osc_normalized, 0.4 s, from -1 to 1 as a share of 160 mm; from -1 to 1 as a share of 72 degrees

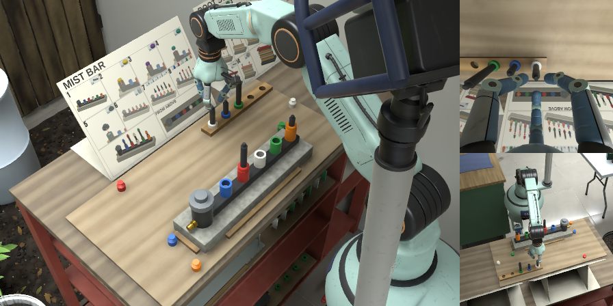R 602 -102 128, -1 0 -100, 49 87 0, 31, tips 0 -24 146, 21 12 147, -20 11 147. Base. Camera -176 682 1082, 46 -51 -73, -74 -67 0

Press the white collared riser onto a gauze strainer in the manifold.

[0.004, -0.005, -0.174, 0.000, 0.000, 0.000, 0.56, 0.000, 0.000, 0.000, 0.000, 0.000, 0.000, 0.000, 0.000, 0.000, 0.000, 0.000, 0.000]
